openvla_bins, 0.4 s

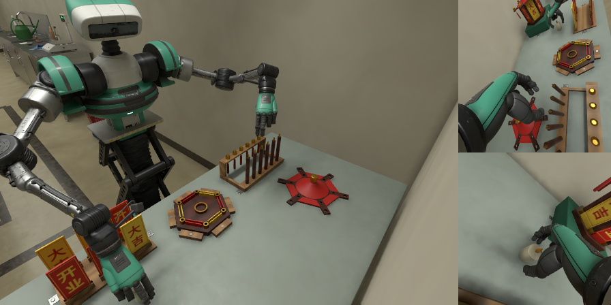R -234 352 632, 1 82 57, 73 38 -56, 61, tips 15 9 124, 24 85 125, 6 85 125, -10 40 67, -21 39 59. L 120 -88 938, 1 84 55, 13 -54 83, 40, tips 15 -19 124, 24 -74 125, 6 -74 125, -10 -40 66, -22 -39 60. Base. Camera 689, -1 -83 -55

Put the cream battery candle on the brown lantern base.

128 128 128 128 128 128 124 128 132 128 128 123 128 128 123 128 128 128 128 128 128 128 128 128 128 128 128 128 106 128 128 128 128 128 128 128 128 128 128 128 128 128 128 128 128 128 128
